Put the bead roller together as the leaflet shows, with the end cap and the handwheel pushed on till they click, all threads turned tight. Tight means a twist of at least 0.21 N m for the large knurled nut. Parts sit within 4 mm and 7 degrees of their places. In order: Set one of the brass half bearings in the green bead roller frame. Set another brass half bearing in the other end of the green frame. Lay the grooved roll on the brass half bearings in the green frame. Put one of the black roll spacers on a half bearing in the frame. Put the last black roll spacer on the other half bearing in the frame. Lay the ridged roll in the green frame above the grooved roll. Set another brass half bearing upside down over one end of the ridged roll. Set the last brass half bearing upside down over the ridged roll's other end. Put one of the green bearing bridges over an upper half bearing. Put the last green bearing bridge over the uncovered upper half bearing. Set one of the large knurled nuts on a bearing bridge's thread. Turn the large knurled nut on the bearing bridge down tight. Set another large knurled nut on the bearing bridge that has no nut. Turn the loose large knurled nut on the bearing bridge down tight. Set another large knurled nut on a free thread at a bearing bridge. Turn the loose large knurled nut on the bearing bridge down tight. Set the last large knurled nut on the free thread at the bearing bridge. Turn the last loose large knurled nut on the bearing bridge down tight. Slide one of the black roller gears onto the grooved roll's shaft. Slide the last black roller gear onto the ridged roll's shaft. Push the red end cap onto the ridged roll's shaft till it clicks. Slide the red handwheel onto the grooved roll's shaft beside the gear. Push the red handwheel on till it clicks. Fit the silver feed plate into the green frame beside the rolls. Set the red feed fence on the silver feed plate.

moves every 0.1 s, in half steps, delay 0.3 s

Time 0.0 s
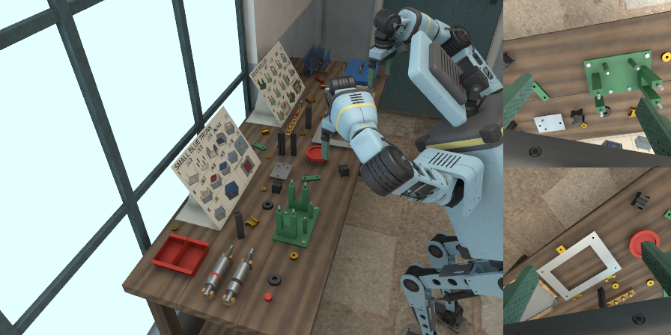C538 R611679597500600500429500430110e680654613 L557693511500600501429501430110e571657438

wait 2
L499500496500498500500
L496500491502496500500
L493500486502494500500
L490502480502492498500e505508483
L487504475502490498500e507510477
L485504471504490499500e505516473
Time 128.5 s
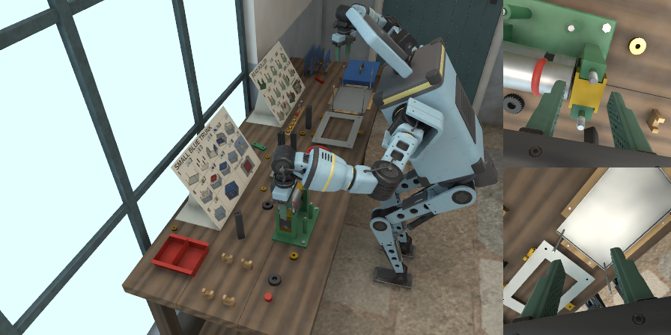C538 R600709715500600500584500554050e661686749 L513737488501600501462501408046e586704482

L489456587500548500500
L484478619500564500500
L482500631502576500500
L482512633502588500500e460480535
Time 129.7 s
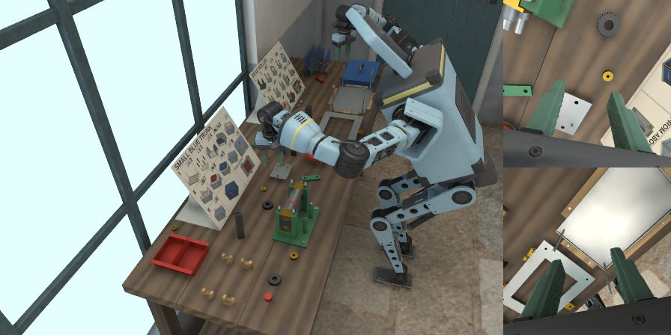C538 R600709715500600500584500554050e661686749 L505731551500600500406500535046e561694506

L481516627502604500500e458496596
L482516629500604500500e463502605
L482518631500600500500e469504614
L482524631502594500500e476504620
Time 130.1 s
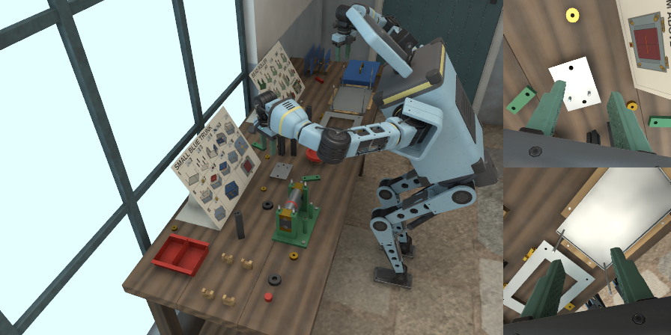C538 R600709715500600500584500554050e661686749 L501734579500600500458500591046e552693525

L482532629502586500500
L485550617502576502500
L486572599500566502500
L489576563500546500500
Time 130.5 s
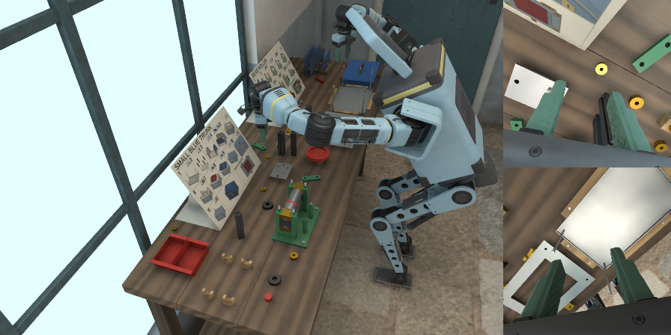C538 R600709715500600500584500554050e661686749 L498739607501600500529500596046e546695551

L495566527500524500500
L497542504502510502500
hold
hold
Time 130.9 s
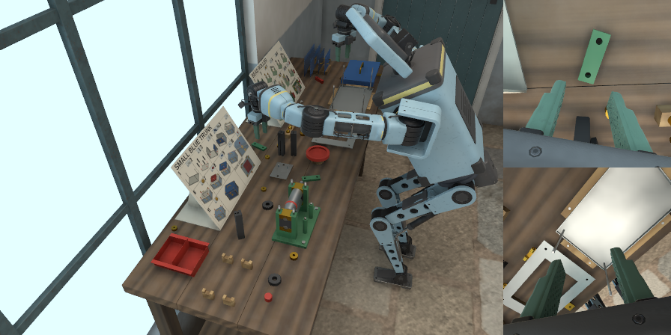C538 R600709715500600500584500554050e661686749 L496753625501600500566500576046e547703568

hold
L498516500
L496532499
L496538499
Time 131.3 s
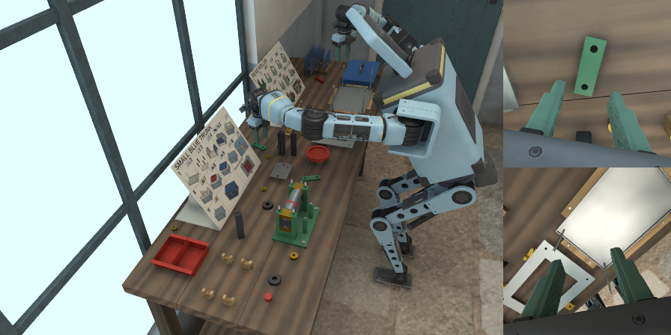C538 R600709715500600500584500554050e661686749 L496757625500600500568500574046e546704567

L498534500
L500530500500500502500e501508496
L500526500
L500514500
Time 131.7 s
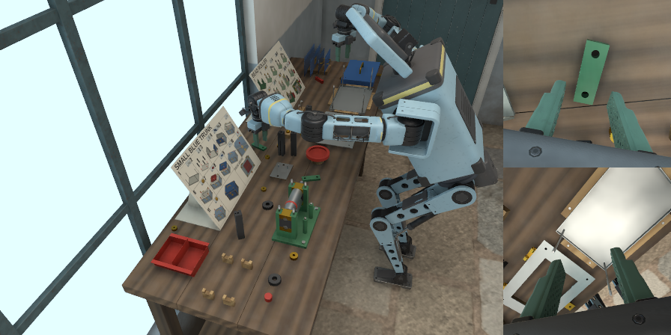C538 R600709715500600500584500554050e661686749 L495763625500600500567500574046e546708567

hold
hold
L500500500500500500466
hold
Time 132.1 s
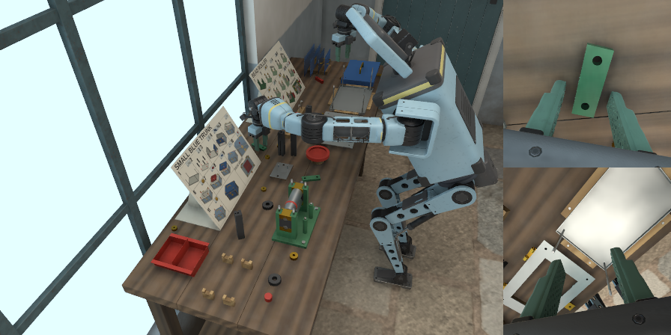C538 R600709715500600500584500554050e661686749 L495768625499600500567501574046e546709567

hold
hold
hold
hold
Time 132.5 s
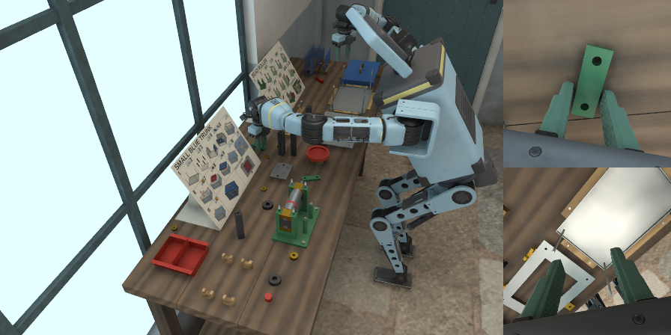C538 R600709715500600500584500554050e661686749 L495768625499600500567501574024e546709567

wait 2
L500470500500496500500
L501438496500488500500
L502408478502472500500
L505398452502454500500e497448444
L507404424502438500500e500444418
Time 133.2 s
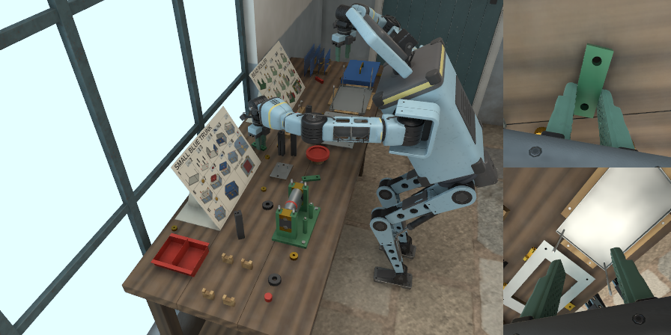C538 R600709715500600500584500554050e661686749 L495766625499600500566501575023e546708567

L511422402500428498500
L514442389500420498500
L513454382500414498500
L515464376500408498500
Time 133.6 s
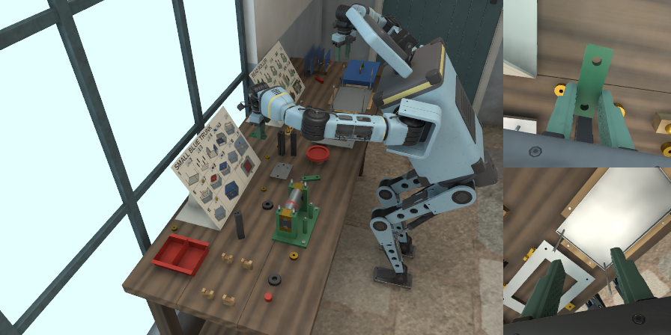C538 R600709715500600500584500554050e662686749 L496743613498600501533500594023e546695550

L515472374500404498500e531490396
L515476376500402500500e536490403
L514480380500402500500e538496412
L513480382500402498500e543500417
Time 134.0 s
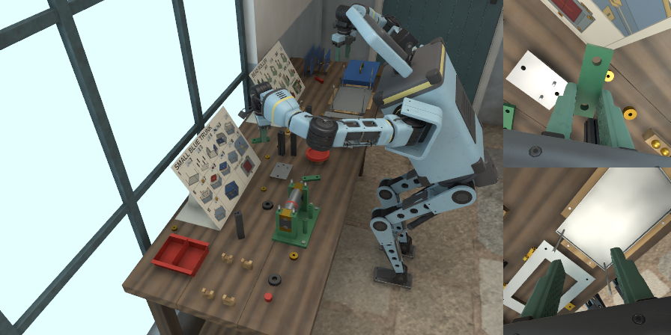C538 R600709715500600500584500554050e662686749 L499734587499600501469499595023e551693527

L513482382500402498500e544504425
L514480380500400498500e544504431
L514478380500400498500
L514476378500402500500
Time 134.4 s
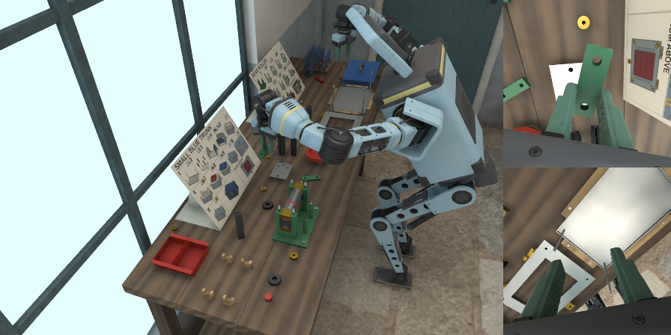C538 R600709715500600500584500554050e662686749 L502730565499600501418499558023e557693513

L515478376498404500500
L515478376498408498500
L515480376500412498500
L515478374500420500500
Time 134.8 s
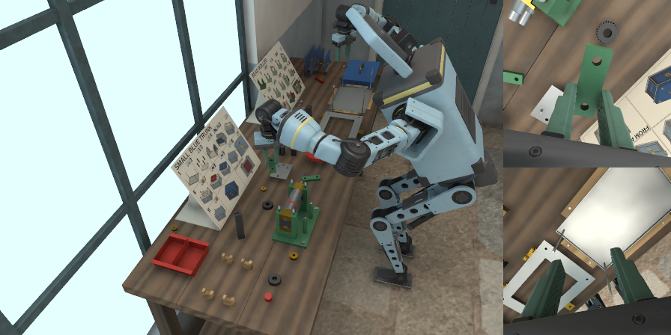C538 R600709715500600500584500554050e662686749 L505725535499600501402499478023e570695496

L515482376498428500500
L513494384498438500500
L510508398498452500500
L507524434498470500500
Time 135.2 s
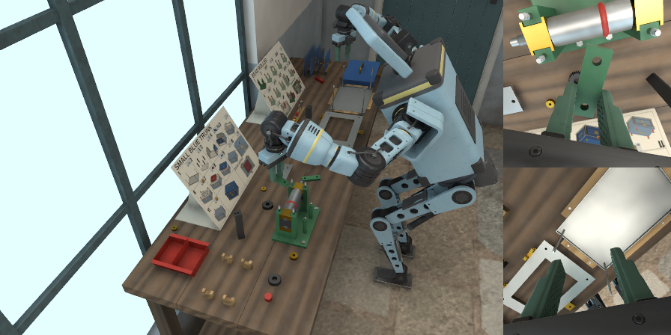C538 R600709715500600500584500554050e661686749 L508721508500600502434501425023e578698488

L503534474498484500500
L501524496
L500510500
hold
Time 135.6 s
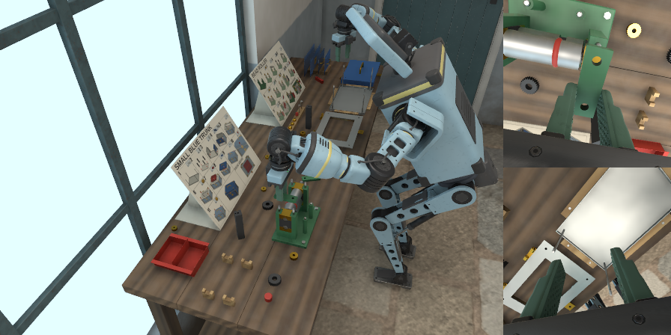C538 R600709715500600500584500554050e661686749 L510724490500600501461501408023e581700485

hold
hold
hold
hold
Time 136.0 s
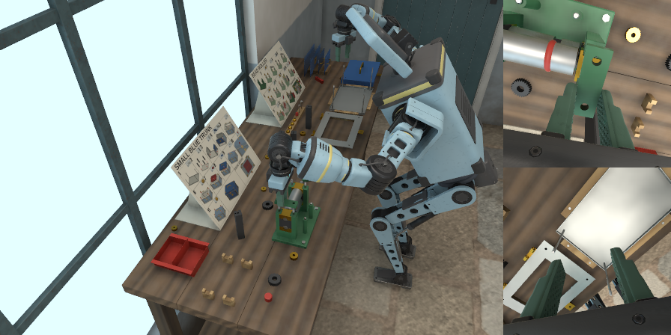C538 R600709715500600500584500554050e661686749 L510726490500600501462501407023e582701485

L500502500
L500504500
L500508500
L500508502
L500508502
L500508500502500498500
L500508500
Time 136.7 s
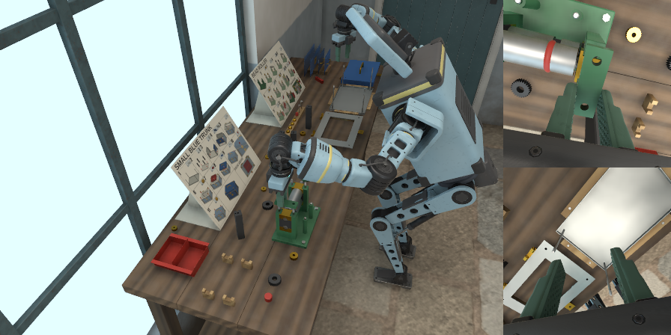C538 R600709715500600500584500554050e661686749 L510727490500600501462501407023e582701484

L500510500500500500500
L502510500
L502510500
L500510500
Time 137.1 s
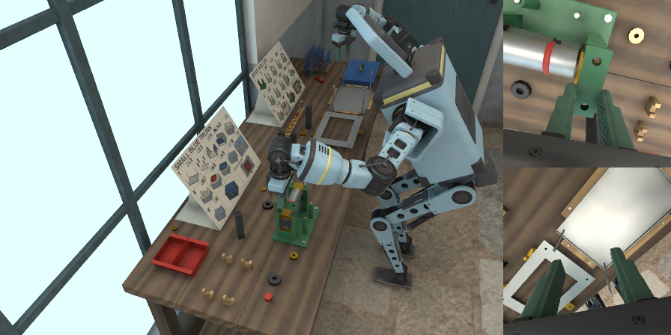C538 R600709715500600500584500554050e661686749 L510729490500600502462502407023e582701484

L500512500
L500512500
L500510500
L500510500
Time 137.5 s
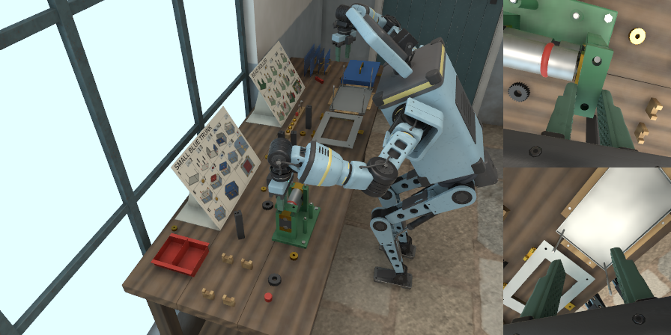C538 R600709715500600500584500554050e661686749 L510731490500600501462501408023e583702484

L500510500
L500510500
L500510500
L502508500
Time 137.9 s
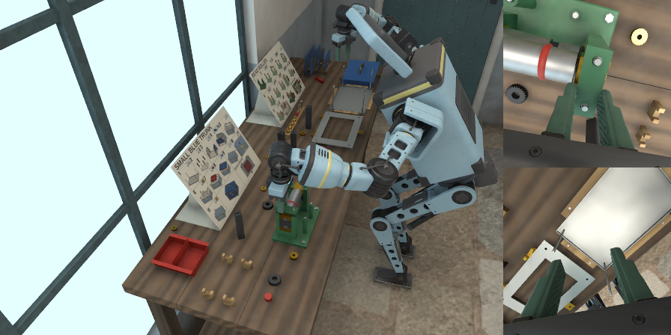C538 R600709715500600500584500554050e661686749 L510734490500600502462502407023e584703483

hold
hold
hold
L500502500500500500515
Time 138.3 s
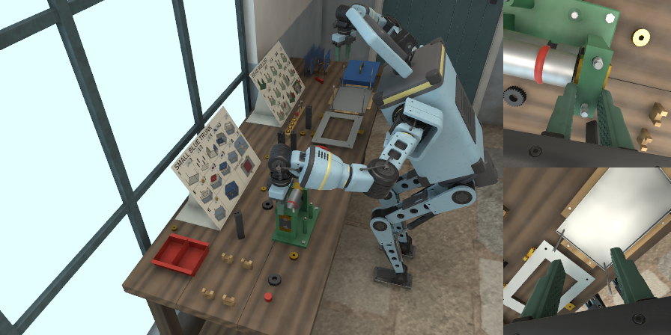C538 R600709715500600500584500554050e661686749 L510736490500600502462502407023e584703483

hold
hold
hold
L500482502500500500506
L501454504500498500500
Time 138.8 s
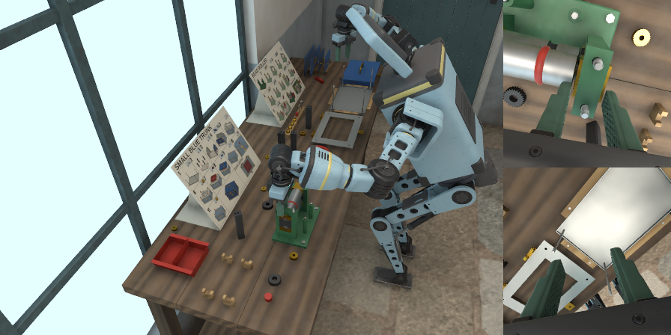C538 R600709715500600500584500554050e661686749 L510736490500600502462502408038e584703483

L505442513
L511454527500496500500
L516466534498494500500
L517470536498494498500
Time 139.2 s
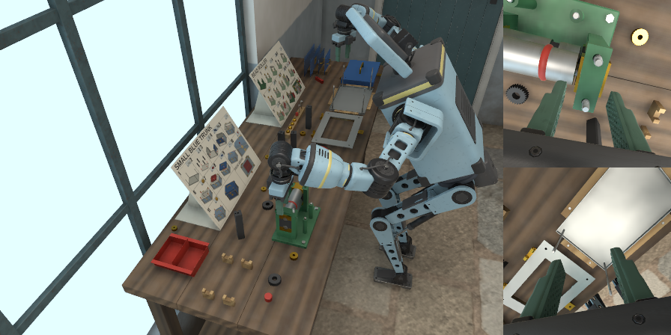C538 R600709715500600500584500554050e661686749 L510732490500600502462502407044e583702484

L520476551500494500500e506490499
L535490582502488500500e511496494
L548506606500484500500e511502494
L553522613500482498500
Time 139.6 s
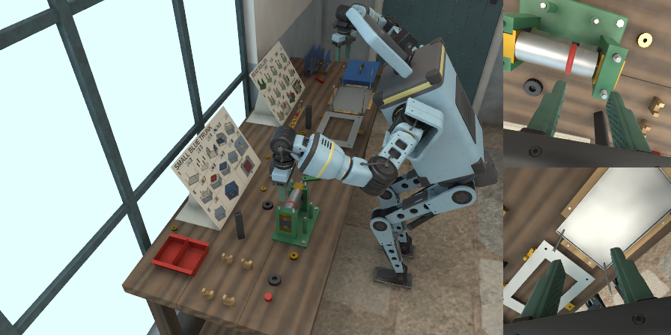C538 R600709715500600500584500554050e662686749 L514723498500600501466501406044e583700484

L551532614500482498500
L551538612500480498500
L551540612500480500500
L551542612502480500500
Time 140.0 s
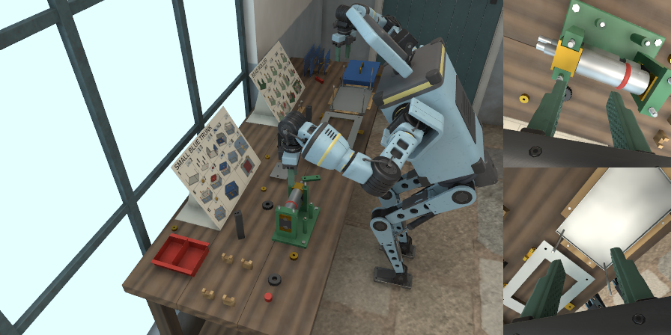C538 R601709715500600500584500554050e662686749 L524725520500600500478500403044e584701483

L551546610502482498500e473488521
L548554607500482498500e466484526
L544564598500484500500
L537580581502488500500
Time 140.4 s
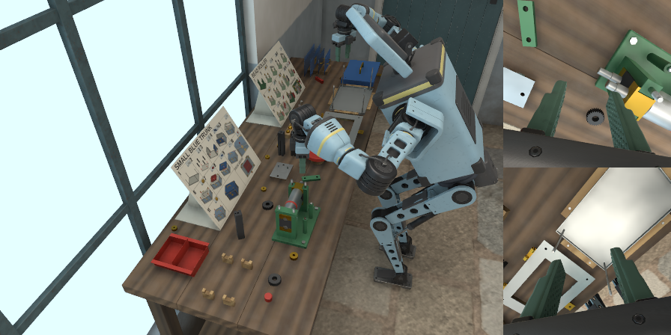C538 R600709715500600500584500554050e662686749 L535733544500600500492500400044e580700486

L527584558502490498500
L515572529
L504550509
L500524502
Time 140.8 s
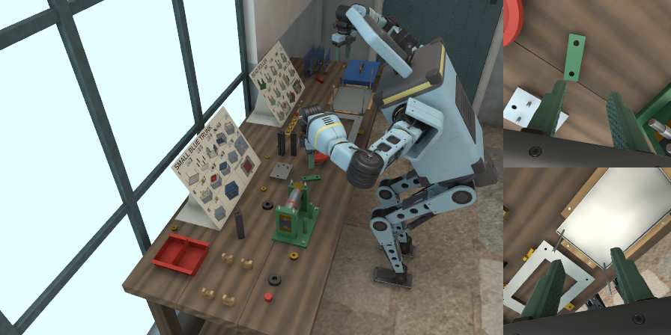C538 R600709715500600500584500554050e661686749 L543746561500600499502499400044e574699491

hold
hold
L498516500
L496534499500498500500
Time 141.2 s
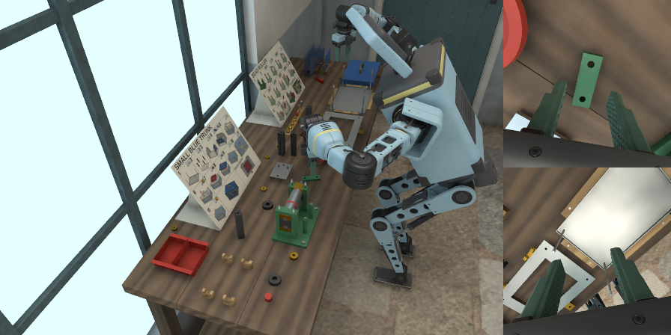C538 R600709715500600500584500554050e661686749 L545757565500600500504500400044e572702493

L496538499
L498534500
L500530500
L500526500
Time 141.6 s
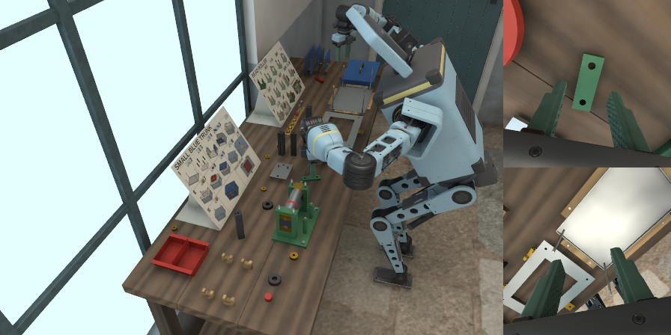C538 R600709715500600500584500554050e662686749 L544762565501600500505500400044e571703493

L500514500
hold
hold
L500500500500500500467
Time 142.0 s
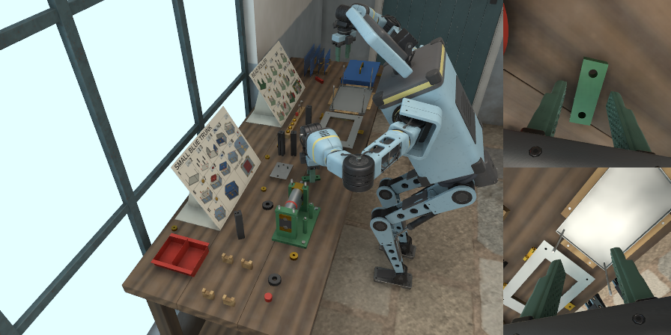C538 R600709715500600500584500554050e662686749 L544768565501600500505500400044e571705493

hold
hold
hold
hold
hold
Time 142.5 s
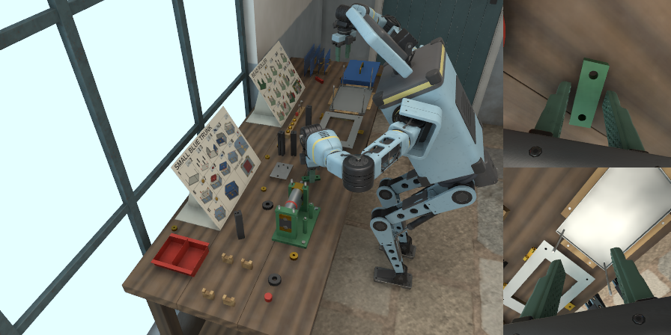C538 R600709715500600500584500554050e662686749 L544768565500600500505500400029e571705493

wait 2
L500472498500502500500e503488496
L497442493500504500500e507482493
L487420471500510502500e524482482
L478412445500516500500
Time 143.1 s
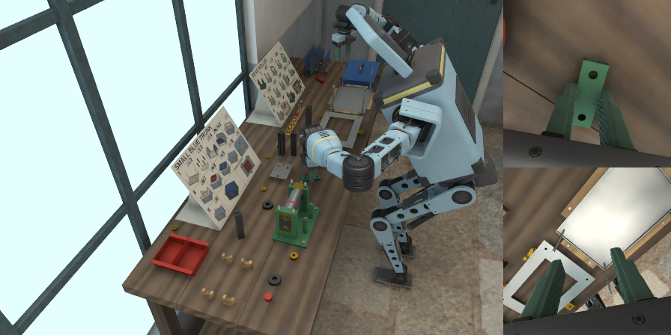C538 R600709715500600500584500554050e662686749 L544766565501600500505500400023e571704493

L470410427500520500500
L466414416500526500500
L465418411500528500500
L465420411500528500500
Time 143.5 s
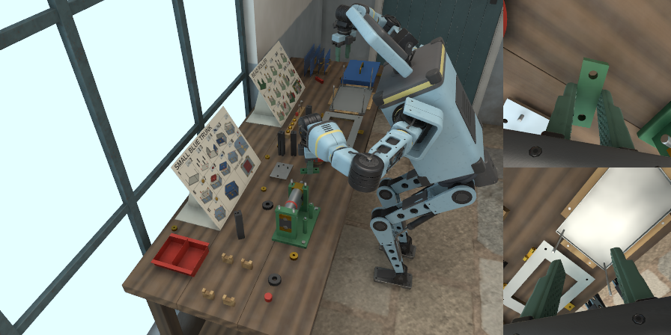C538 R600709715500600500584500554050e662686749 L541750557500600500496501400023e576701489

L465422409500528500500
L465426409498526500500
L469444418498520500500
L473468433498514500500
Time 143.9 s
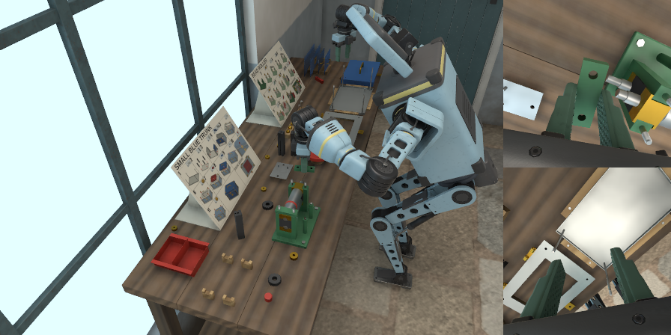C538 R600709715500600500584500554050e662686749 L533730535500600501473501404023e584701483

L482500458
L491522482500504502500
L498522498
L500510500500500500500
